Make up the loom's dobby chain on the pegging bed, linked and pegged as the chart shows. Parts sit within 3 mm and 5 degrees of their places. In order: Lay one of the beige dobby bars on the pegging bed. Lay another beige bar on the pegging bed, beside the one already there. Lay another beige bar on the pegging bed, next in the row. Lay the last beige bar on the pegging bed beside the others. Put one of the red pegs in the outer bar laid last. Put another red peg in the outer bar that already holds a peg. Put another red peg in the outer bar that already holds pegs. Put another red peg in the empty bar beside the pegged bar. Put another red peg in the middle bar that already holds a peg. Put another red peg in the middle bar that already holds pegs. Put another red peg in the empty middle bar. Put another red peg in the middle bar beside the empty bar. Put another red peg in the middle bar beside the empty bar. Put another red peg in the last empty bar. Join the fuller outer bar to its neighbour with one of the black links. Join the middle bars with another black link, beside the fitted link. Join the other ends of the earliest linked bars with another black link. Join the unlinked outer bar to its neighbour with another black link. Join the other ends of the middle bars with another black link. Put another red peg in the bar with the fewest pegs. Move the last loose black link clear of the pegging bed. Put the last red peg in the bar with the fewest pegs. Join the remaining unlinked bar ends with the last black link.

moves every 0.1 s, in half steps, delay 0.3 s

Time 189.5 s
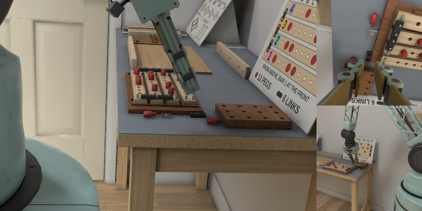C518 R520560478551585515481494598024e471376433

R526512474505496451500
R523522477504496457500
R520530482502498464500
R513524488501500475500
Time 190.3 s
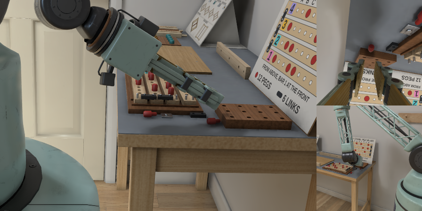C518 R529566469584548525472500596024e458408461

hold
hold
R502500499
hold
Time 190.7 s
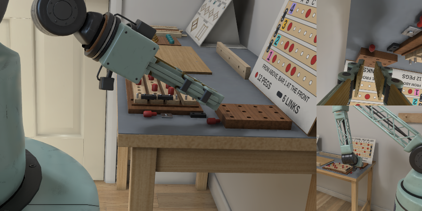C518 R529565469585547524473500596024e458408461

hold
hold
R500520500
R500538500499502498500
R501540502
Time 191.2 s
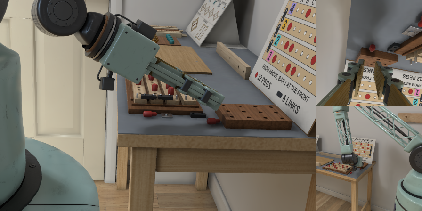C518 R529565469585547524473500596024e458408461

R500530500
R500520500
R500512500
R499504498501500502500
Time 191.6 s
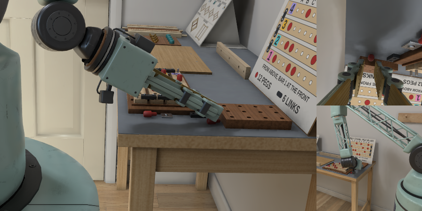C518 R529573469586546523474501597024e457417467

hold
hold
R500500500500500500476
hold
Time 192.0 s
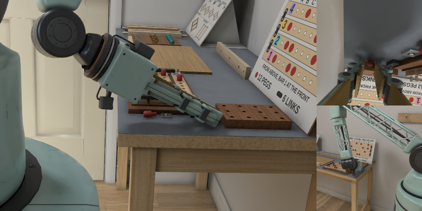C518 R529575469585547523474500596024e458419468

hold
hold
hold
hold
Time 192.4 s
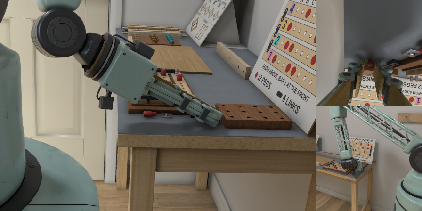C518 R529575469585547523474500596013e458419468

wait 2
R500478500
R500456500
R500438500
R501434502499502502500
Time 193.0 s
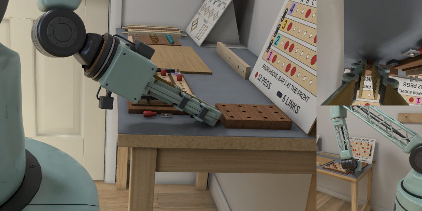C518 R529574469585547523474500596012e457417467

R499448511495504510500
R498472523488508518500
R499488534481510528500
R496492538479512535500
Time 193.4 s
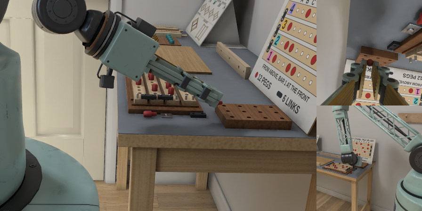C518 R529561469585549522474501597012e458400456

R497494540482510538500
R497498540486508537500
R498498538487508535500
R498500536488506532500
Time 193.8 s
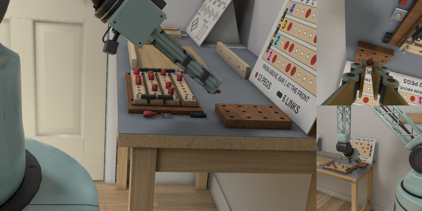C518 R529558476575566507482510598012e464386443

R497500534490506532500
R499502534492506531500
R499502534493508533500
R499502534493508533500
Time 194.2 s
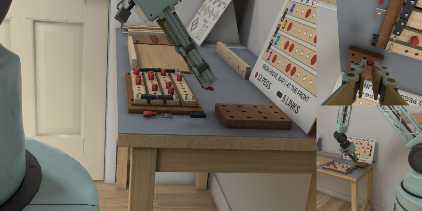C518 R528558484557582495485517597012e473382438

R498502536493506535500
R498504538496508538500
R499504540499508540500
R498502542502508545500
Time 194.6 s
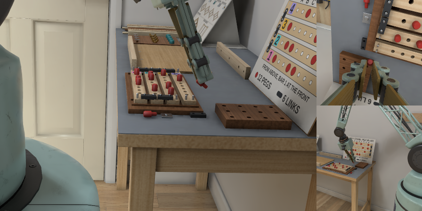C518 R527558492536592487486519597012e482383438

R497504547504510549500
R497504547506510550500
R495504547510510551500
R495506547513510552500
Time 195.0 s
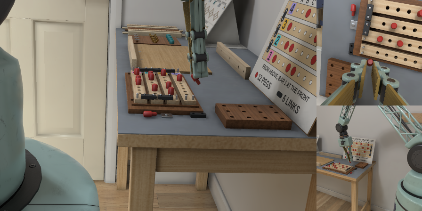C518 R526558501508598484486517598012e495389440

R496510545513510552500
R498516538511510547500
R498518528510508537500
R498512513
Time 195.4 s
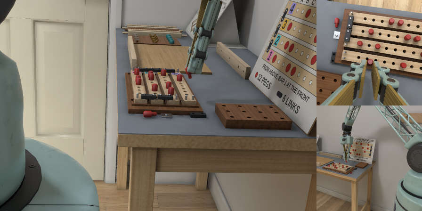C518 R525558512473596490488507599012e512400442

hold
R499500496502502501500
hold
hold
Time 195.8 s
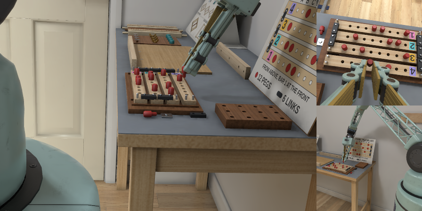C518 R525561517454588496491500600012e521408444

R500520500
R500536500
R498534501
R499520498
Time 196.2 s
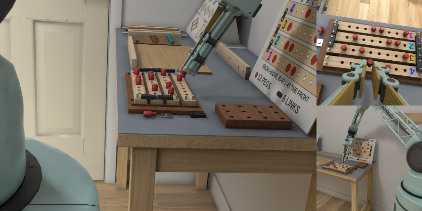C518 R525561517453588497492499600012e521408444

R500512500
R500518500
hold
hold
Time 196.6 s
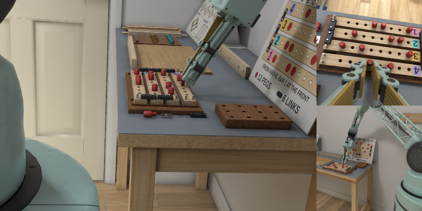C518 R525566517453588497492499600012e522411446

R499490498
R499468498
R498466499
hold
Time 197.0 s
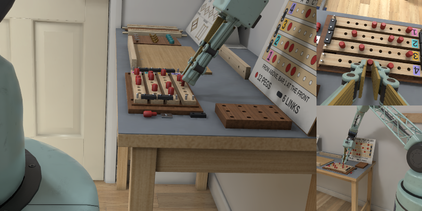C518 R525567517452588496492499600012e522411445

hold
hold
hold
hold
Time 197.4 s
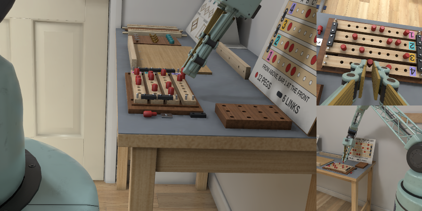C518 R525562517454589497492499600013e521408444

R500514500
R500528500
R499528502
R500520500
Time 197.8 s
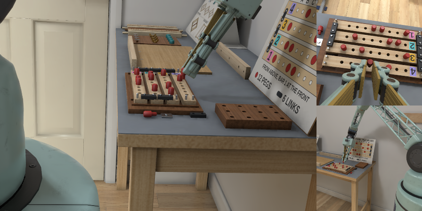C518 R525562517453588497492499600013e521409444

R500514500
R500518500
hold
hold
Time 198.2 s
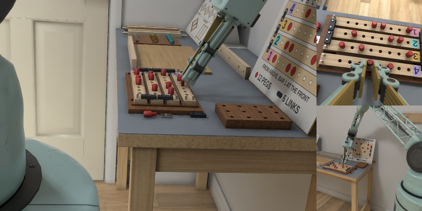C518 R525567517453588496492500600013e522412446

R499492498
R499468498
R498466499
hold
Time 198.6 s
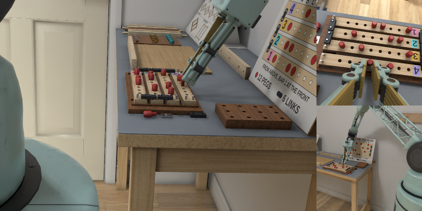C518 R525567517452588496492500600013e522411445

hold
hold
hold
R500500500
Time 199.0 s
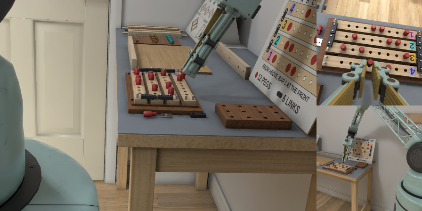C518 R525562517454589497492499600013e521408444

R500508500
R500522500
R500528500
R500522500
